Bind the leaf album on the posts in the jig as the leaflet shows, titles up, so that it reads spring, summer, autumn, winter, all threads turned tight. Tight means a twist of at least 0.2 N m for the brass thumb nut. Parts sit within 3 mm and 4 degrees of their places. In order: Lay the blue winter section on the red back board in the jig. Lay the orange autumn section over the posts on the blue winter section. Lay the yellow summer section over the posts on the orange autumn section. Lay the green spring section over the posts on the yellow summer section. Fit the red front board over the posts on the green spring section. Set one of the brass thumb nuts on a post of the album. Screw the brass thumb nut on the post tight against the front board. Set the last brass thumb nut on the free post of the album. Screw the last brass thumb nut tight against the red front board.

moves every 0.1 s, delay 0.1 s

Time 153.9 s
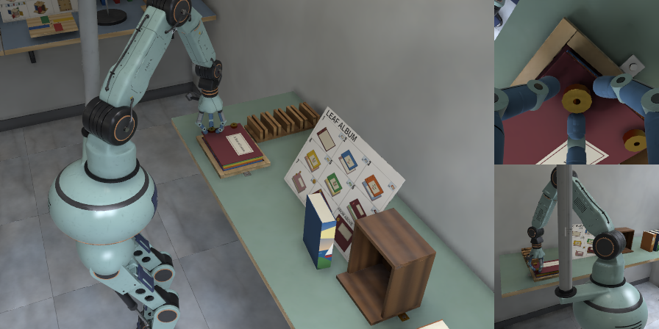C538 R464788673500600500574500568035t500474646i522513646m478513647e441653632

R500500500500442500500
R500500500500441500500
R500500500500441500500
R500500500500440500500
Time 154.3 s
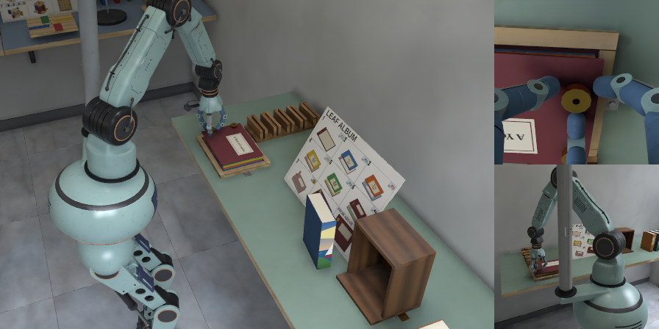C538 R464788673500600500506500600035t500474646i522513646m478513647e441653632

R500500500500441500500
R500500500500441500500
R500501500500441500500
R500501500500441500500
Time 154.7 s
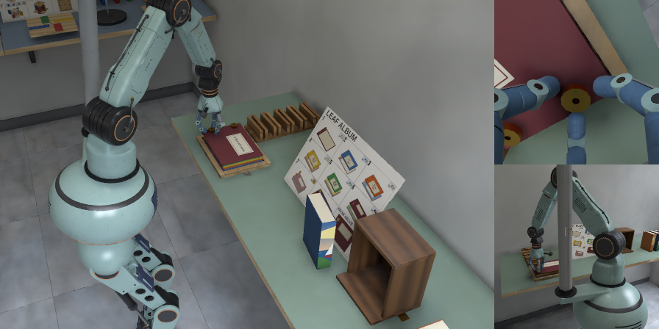C538 R464788673500600500419500558035t500474646i522513646m478513647e441653632

R500500500500440500500
R500500500500442500500
R500500500501442500500
R500501500501441500500
